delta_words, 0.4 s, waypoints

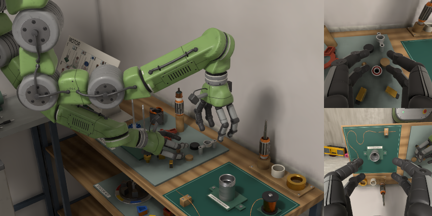R 122 678 1159, 0 100 0, -59 0 81, 59, tips 18 -38 147, 18 38 146, -18 38 146, -18 -38 146. L 19 870 1384, 79 46 41, 46 0 -89, 35, tips 18 25 146, 18 -26 147, -18 -26 147, -18 26 147. Base. Camera 927, -2 46 89, 100 5 0

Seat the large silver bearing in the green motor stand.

R left 2 up 1 away 1 open 1t500500500i500501500m500501500r500499500 L left 1 away 2 tipaway 0 open 1i500500500m500500500r500500500 B500500500
